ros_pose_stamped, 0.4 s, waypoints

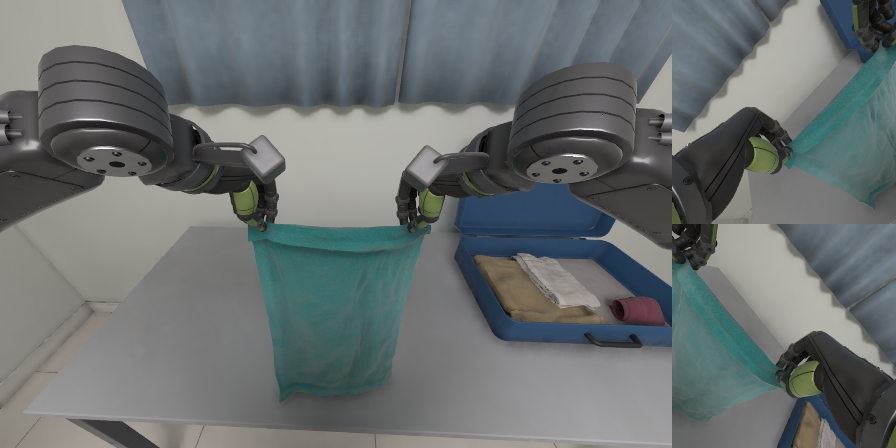R 424 -121 1218, 17 1 -99, 94 32 16, 0, tips 17 45 122, 21 60 126, 4 58 125, -13 54 121, -27 55 109. L 418 114 1226, 16 1 -99, -95 27 -15, 0, tips 16 -44 122, 21 -60 126, 3 -57 125, -13 -51 122, -28 -53 109. Base. Head 0 35. Camera 110 0 1441, 82 0 -58, 0 -100 0
right_pose: {position: {x: 0.4243, y: -0.1209, z: 1.2185}, orientation: {x: 0.583, y: 0.808, z: 0.052, w: 0.067}}
right_gripper: {position: 0.0000}
right_thumb: {thumb_x: 0.0168, thumb_y: 0.0446, thumb_z: 0.1216}
right_index: {index_x: 0.0214, index_y: 0.0597, index_z: 0.1255}
right_middle: {middle_x: 0.0037, middle_y: 0.0583, middle_z: 0.1249}
right_ring: {ring_x: -0.0130, ring_y: 0.0537, ring_z: 0.1212}
right_little: {little_x: -0.0272, little_y: 0.0551, little_z: 0.1092}
left_pose: {position: {x: 0.4179, y: 0.1137, z: 1.2259}, orientation: {x: -0.603, y: 0.793, z: -0.045, w: 0.067}}
left_gripper: {position: 0.0000}
left_thumb: {thumb_x: 0.0162, thumb_y: -0.0440, thumb_z: 0.1219}
left_index: {index_x: 0.0210, index_y: -0.0599, index_z: 0.1259}
left_middle: {middle_x: 0.0030, middle_y: -0.0574, middle_z: 0.1254}
left_ring: {ring_x: -0.0127, ring_y: -0.0512, ring_z: 0.1217}
left_little: {little_x: -0.0276, little_y: -0.0534, little_z: 0.1092}
base: {forward: 0.0000, left: 0.0000, turn_left: 0.000}
head: {pan: 0.000, tilt: 0.612}

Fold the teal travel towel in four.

right_pose: {position: {x: 0.4879, y: -0.1196, z: 1.2021}, orientation: {x: 0.581, y: 0.807, z: 0.066, w: 0.079}}
right_thumb: {thumb_x: 0.0183, thumb_y: 0.0634, thumb_z: 0.1124}
right_index: {index_x: 0.0202, index_y: 0.0446, index_z: 0.1193}
right_middle: {middle_x: 0.0042, middle_y: 0.0516, middle_z: 0.1217}
right_little: {little_x: -0.0271, little_y: 0.0551, little_z: 0.1093}
left_pose: {position: {x: 0.4829, y: 0.1144, z: 1.2090}, orientation: {x: -0.602, y: 0.792, z: -0.056, w: 0.081}}
left_thumb: {thumb_x: 0.0184, thumb_y: -0.0640, thumb_z: 0.1123}
left_index: {index_x: 0.0204, index_y: -0.0428, index_z: 0.1196}
left_middle: {middle_x: 0.0040, middle_y: -0.0487, middle_z: 0.1212}
left_little: {little_x: -0.0275, little_y: -0.0534, little_z: 0.1092}
base: {forward: 0.0001, left: 0.0002, turn_left: 0.000}
